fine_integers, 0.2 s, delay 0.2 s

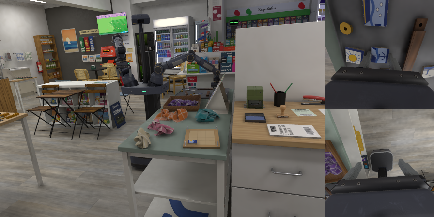R 446 4 306, 0 0 -100, 0 -100 0, 110. L -65 759 16, 0 0 -100, -1 -100 0, 49. Base. Camera 2246 987 576, -90 -32 -28, -31 95 -8
44553,448,30575,31397,0,-26,11000,-6522,75868,1629,-31395,111,27,4909,0,0,0

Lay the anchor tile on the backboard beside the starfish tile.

44547,433,30576,31401,0,-17,11000,-6509,75858,2556,-31392,113,29,4292,7,-2,1
